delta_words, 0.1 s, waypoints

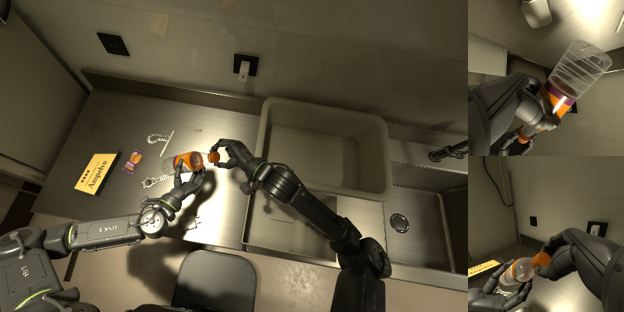R -25 582 237, -76 65 8, -17 -32 93, 23, tips 12 20 104, 19 55 105, 6 55 105, -8 36 47, -18 36 43. L -108 658 244, 15 -36 92, -63 -75 -19, 51, tips 13 -7 104, 18 -70 105, 3 -70 105, -10 -70 102, -24 -67 92. Base. Camera 1666, 4 92 38, 100 -5 0

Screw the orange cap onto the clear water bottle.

R left 2 down 1 near 1 tipnear 16 cw 14 tipleft 2 close 14t504525492i499489496m499490496r500499500l500500500 L right 1 up 1 tipaway 7 ccw 6 tipright 1 close 14t496485499i500509499m500504499r500502500l500498500 B500500500
